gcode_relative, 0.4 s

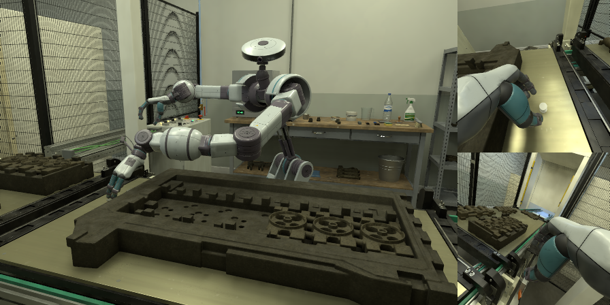R 697 -258 1171, 42 0 -91, 78 -50 37, 65, tips 22 15 153, 29 101 154, 5 101 155. L 959 234 939, 36 -21 -91, -48 -88 1, 53, tips 21 -21 153, 30 -95 154, 6 -94 154. Camera 1097 1595 1411, -43 -87 -23, -90 44 0

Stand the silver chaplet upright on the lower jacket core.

T1 G91 G1 X-0.1 Y-0.6 Z0.0 A0.0 B0.0 C0.0 S65.2
T2 G91 G1 X12.7 Y-9.0 Z-22.3 A0.1 B0.1 C-0.5 S42.9
T2 M100 (thumb) 0.3 -5.1 0.1
T2 M100 (index) 0.0 3.6 0.0
T2 M100 (middle) 0.0 1.0 0.0
